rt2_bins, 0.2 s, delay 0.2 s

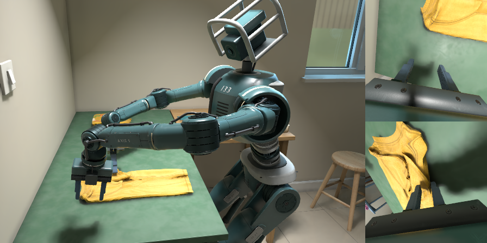R 527 -35 26, -7 52 -85, 10 -85 -52, 24. L 581 246 94, 17 -17 -97, -99 -6 -16, 58. Base. Camera 436 1079 616, -15 -93 -33, -99 15 3

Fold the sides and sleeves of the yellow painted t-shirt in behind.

0 128 129 130 129 128 128 199 128 128 128 128 128 128 120 128 128 128
